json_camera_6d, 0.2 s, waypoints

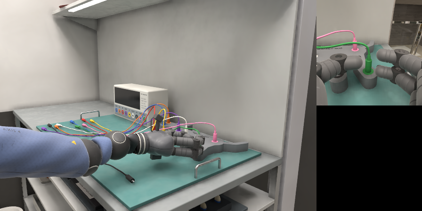R 118 109 810, 88 1 48, 47 20 -86, 20, tips 0 -22 159, 15 20 160, -15 21 160. Base. Camera 1230, 0 -98 -19
{"arm": {"position": [0.118, 0.109, 0.810], "rotation": [0.107, -0.980, -0.169, 0.466, 0.199, -0.862], "gripper": 0.020, "thumb": [0.000, -0.022, 0.159], "index": [0.015, 0.020, 0.160], "middle": [-0.015, 0.021, 0.160]}, "base": [0.000, 0.000, 0.000]}

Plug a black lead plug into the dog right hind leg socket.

{"arm": {"position": [0.097, 0.095, 0.794], "rotation": [0.119, -0.993, -0.021, 0.562, 0.085, -0.823], "gripper": 0.020, "thumb": [0.000, -0.023, 0.159], "index": [0.015, 0.020, 0.160], "middle": [-0.015, 0.021, 0.160]}, "base": [0.000, 0.000, 0.000]}
